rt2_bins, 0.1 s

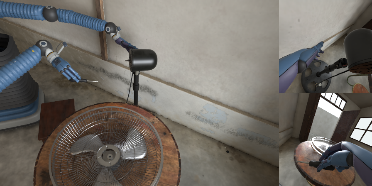R 700 -609 858, 50 -22 -84, 21 -91 37, 16, tips 14 25 144, 23 53 142, 6 60 143, -9 35 58. L 1045 -357 764, -11 -87 -49, -88 -15 45, 5, tips 62 -120 84, 26 -137 132, -5 -143 138, -21 -132 135. Camera 765 -1476 1616, 23 65 -73, 96 -29 5

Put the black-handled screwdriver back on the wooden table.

0 123 115 115 139 115 111 253 128 128 128 128 128 128 128 128 128 128 128 128 128 128 128 128 128 128 244 128 128 128 128 128 128 128 128 128 128 128 128
